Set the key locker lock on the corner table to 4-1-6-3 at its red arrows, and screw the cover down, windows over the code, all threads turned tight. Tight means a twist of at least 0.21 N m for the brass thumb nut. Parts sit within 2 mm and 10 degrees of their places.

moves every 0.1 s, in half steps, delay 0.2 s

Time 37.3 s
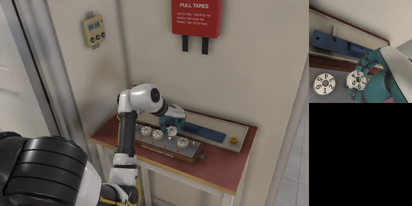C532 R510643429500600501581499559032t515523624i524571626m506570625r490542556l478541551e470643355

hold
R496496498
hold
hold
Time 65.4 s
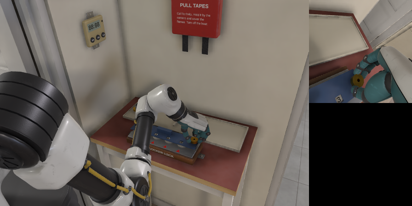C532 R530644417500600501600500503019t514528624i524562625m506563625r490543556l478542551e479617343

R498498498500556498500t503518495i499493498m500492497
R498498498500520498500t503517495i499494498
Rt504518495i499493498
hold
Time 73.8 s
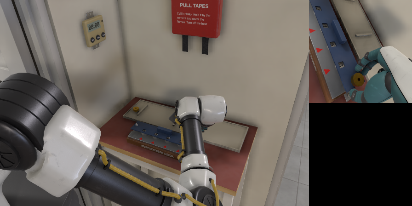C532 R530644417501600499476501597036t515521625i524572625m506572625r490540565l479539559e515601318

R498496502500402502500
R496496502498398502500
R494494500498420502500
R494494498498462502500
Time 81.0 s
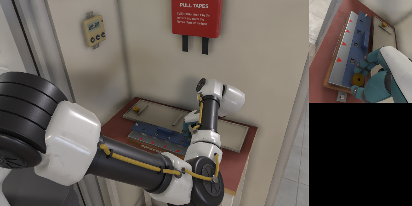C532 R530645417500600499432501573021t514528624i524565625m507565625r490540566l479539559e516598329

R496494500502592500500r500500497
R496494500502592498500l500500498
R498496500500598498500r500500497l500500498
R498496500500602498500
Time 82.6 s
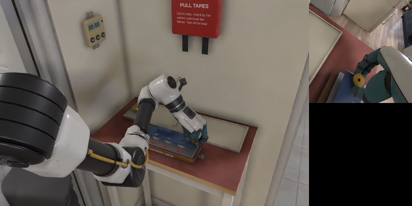C532 R530645417500600501584500446019t512529624i524563625m507563624r490542556l478542551e477610358

R498496498500500500500
hold
hold
hold
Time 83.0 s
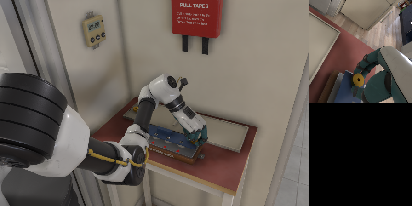C532 R530645417501600501582500443019t514529624i524563625m507563624r490543556l478542551e477609358

R500494498498484500500t503513497i499495499m499496499
R500494500498464500500t501504499i500498499m500499499
R502494500498432500500t500499500i500501500m500501500
R502496498500402500500t499497500i500503500m501504500
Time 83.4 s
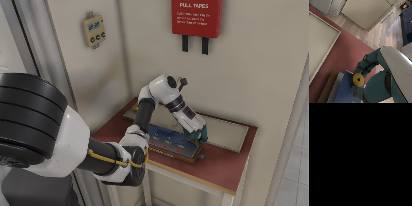C532 R530645417501600500584500446019t514529624i524563625m506563624r490543556l478542551e477610357

R500496498500388500500t499496500i500505500m500505500
R498496496500386500500t500494500i500508500m500508501r500498504l500498504
R496496498500386500500t500494500i500506500l500499503
R496496498500384500500t500497500r500498507l501498506
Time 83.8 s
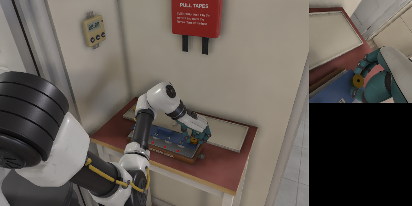C532 R531645417500600500600500506027t515525624i524566625m507566624r490543556l478542551e479617342

R496496500500388500500t501500500l500500503
R496496500500390500500r500500504l500500503
R496496500500394500500r500500502l500500502
R498496500500398502500t500501500r500500502
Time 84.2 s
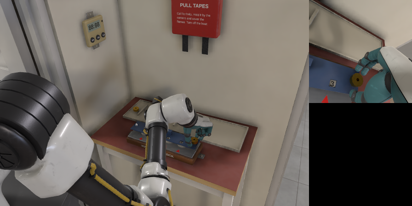C532 R530644417500600500563500577037t515520624i524572625m506572625r490540562l478540556e494615323

R498498500500402502500r500500502
R498496500500406502500l500500501
R498496500500408502500
R500496500500408502500
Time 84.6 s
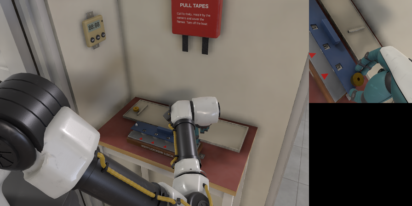C532 R530645417501600499493501600036t515521624i524572625m506572625r490540565l478540558e513604316

R500496500500404502500l501499501
R498496500500400502500
R496494502500396502500
R494494500500418502500
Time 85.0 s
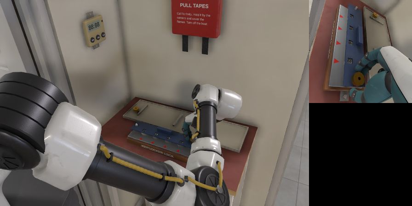C532 R531645417501600499432501573036t515521624i524572625m506572625r490541566l478540559e516598329

R494492500500460502500
R496494496
hold
hold
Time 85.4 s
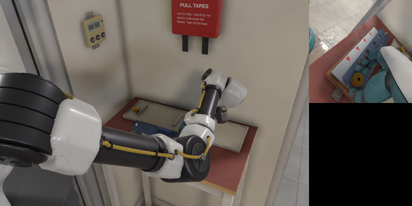C532 R530645417500600500404500528036t515521624i524572625m506572625r490541566l479539560e512595347

hold
R498498500500516500500t500507500i500493500m500493500
R498498500500536498500t500512500i500488500m500488500
R500498498500564498500t500511500i500488500m500488500
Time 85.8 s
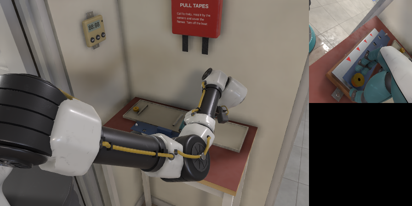C532 R530644417500600500404500527036t515521624i524572625m506572625r490541566l479539560e512595347

R498496496500588500500t500510500i500495500m500494500
R498496494500598500500t501504499i499497499m500498499
R498498496502594500500t502510496i498494497m499495496r500500498l500500498
R496498498502592500500t504516494i498490496m499490495r500500497
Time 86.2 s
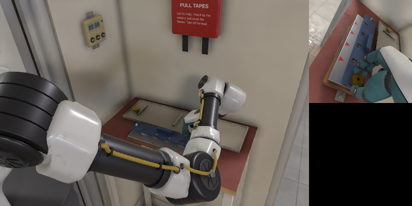C532 R530645417501600499424501565020t514529625i525564626m507564627r490541566l479539560e516598333

R496496500502590500500l501500497
R496496500502590500500r500500497
R496496500502596500500m500492497r500500497l501501497
R496496500500600498500m500493497
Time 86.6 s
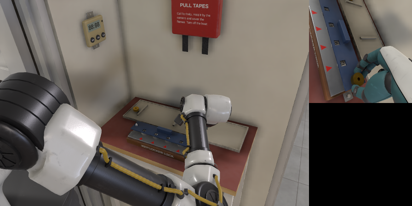C532 R530645417500600499482501598019t514530624i524564625m506563625r490540563l479539558e515602317

R498494500500606498500r500500497l500500498
R498494500500612498500l500500498
R498496502500614498500r500501497l500500498
R498494502498614498500
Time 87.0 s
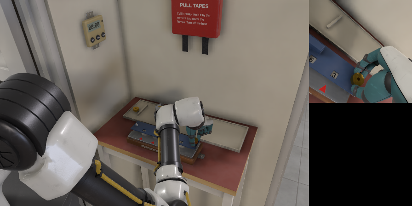C532 R530645417499600500552500586019t515530624i524564625m506563625r490540560l479540555e499613319

R498494502498614498500r499501498l500501498
R500494502498614498500
R500494502498616498500
R500494502498614498500t503517495r500501499l500501499
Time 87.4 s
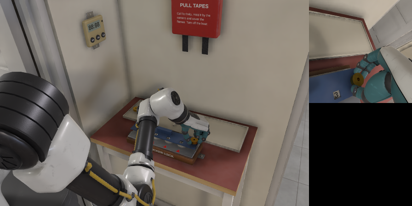C532 R530645417499600500598501520019t515529624i524564625m506562625r490541558l479540552e480618338

R500494500498584498500
R500492500498542498500
hold
hold
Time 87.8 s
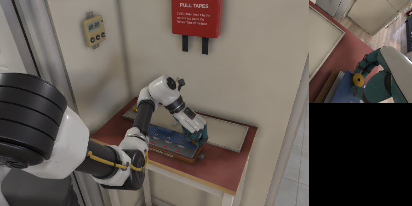C532 R530645417500600500585500447019t513529624i524563625m506562625r490542556l478541551e477610357

R498496498500500500500
hold
Rt506518495i499493498r500501500
hold
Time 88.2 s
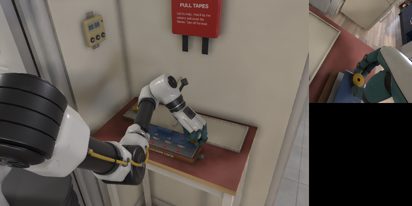C532 R530645417500600500582500443019t513529624i524563625m506562625r490542556l478542551e477609358

R498496498500500500500
hold
hold
hold
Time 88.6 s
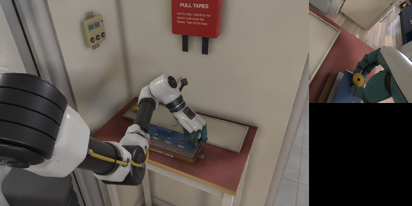C532 R530645417500600500582500443019t515529624i524564625m506562625r490543556l478542551e477609358

R500494500498484498500t503516495m500495498
R502494500498464498500t501507498i499497499m500498499
R502494502500432500500t500499500i500501500m500501500
R502494500500402500500t500498500i500503500m500503500
